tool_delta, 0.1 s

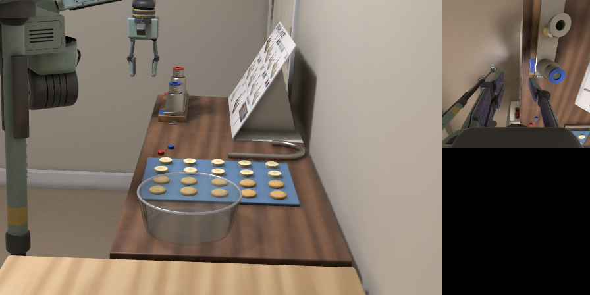R -202 412 1832, 0 100 0, 100 0 1, 48. Base. Camera 558, 2 33 94, 100 -5 0

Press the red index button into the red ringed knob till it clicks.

R500499500500500500500 B478503500
